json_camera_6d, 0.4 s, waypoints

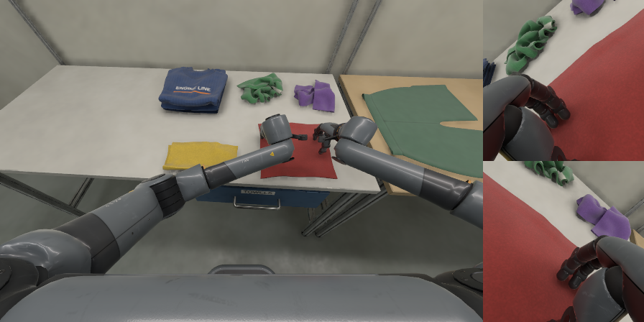R 313 -68 727, 0 53 85, 2 -85 53, 51, tips 17 13 124, 27 81 125, 6 81 124, -16 81 121. L 118 -72 734, 0 55 83, -1 83 -55, 52, tips 17 -12 123, 27 -81 125, 6 -81 124, -16 -81 121. Base. Head 0 55. Camera 1402, 0 -57 -82
{"right": {"position": [0.313, -0.068, 0.727], "rotation": [-1.000, -0.014, 0.012, 0.019, -0.846, 0.532], "gripper": 0.051, "thumb": [0.017, 0.013, 0.124], "index": [0.027, 0.081, 0.125], "middle": [0.006, 0.081, 0.124], "ring": [-0.016, 0.081, 0.121]}, "left": {"position": [0.118, -0.072, 0.734], "rotation": [1.000, 0.010, -0.009, -0.014, 0.834, -0.552], "gripper": 0.052, "thumb": [0.017, -0.012, 0.123], "index": [0.027, -0.081, 0.125], "middle": [0.006, -0.081, 0.124], "ring": [-0.016, -0.081, 0.121]}, "base": [0.000, 0.000, 0.000], "head": [-0.001, 0.959]}

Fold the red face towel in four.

{"right": {"position": [0.314, -0.066, 0.729], "rotation": [-1.000, -0.014, 0.012, 0.018, -0.846, 0.532], "gripper": 0.051, "thumb": [0.017, 0.013, 0.124], "index": [0.026, 0.081, 0.125], "middle": [0.006, 0.081, 0.125], "ring": [-0.015, 0.082, 0.121]}, "left": {"position": [0.118, -0.070, 0.737], "rotation": [1.000, 0.015, -0.002, -0.014, 0.833, -0.553], "gripper": 0.052, "thumb": [0.017, -0.012, 0.123], "index": [0.026, -0.081, 0.125], "middle": [0.006, -0.081, 0.124], "ring": [-0.015, -0.081, 0.121]}, "base": [0.000, 0.000, 0.000], "head": [0.000, 0.959]}
